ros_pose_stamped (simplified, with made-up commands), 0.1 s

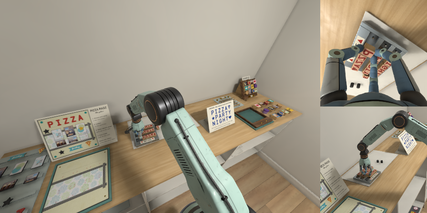R 574 130 76, 1 -1 -100, 100 -1 1, 19, tips 0 -35 146, 8 5 146, -7 5 146. Base. Camera 49 177 736, 73 -30 -62, -38 -93 0
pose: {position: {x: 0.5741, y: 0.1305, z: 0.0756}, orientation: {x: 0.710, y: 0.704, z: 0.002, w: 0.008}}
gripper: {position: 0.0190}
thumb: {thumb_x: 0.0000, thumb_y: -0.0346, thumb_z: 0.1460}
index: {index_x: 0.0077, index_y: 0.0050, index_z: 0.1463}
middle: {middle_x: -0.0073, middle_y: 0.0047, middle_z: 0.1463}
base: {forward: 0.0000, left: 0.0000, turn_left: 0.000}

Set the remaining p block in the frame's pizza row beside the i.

pose: {position: {x: 0.5742, y: 0.1304, z: 0.0706}, orientation: {x: 0.706, y: 0.708, z: 0.002, w: 0.014}}
gripper: {position: 0.0043}
thumb: {thumb_x: 0.0000, thumb_y: -0.0254, thumb_z: 0.1432}
index: {index_x: 0.0059, index_y: -0.0013, index_z: 0.1438}
middle: {middle_x: -0.0068, middle_y: -0.0005, middle_z: 0.1449}
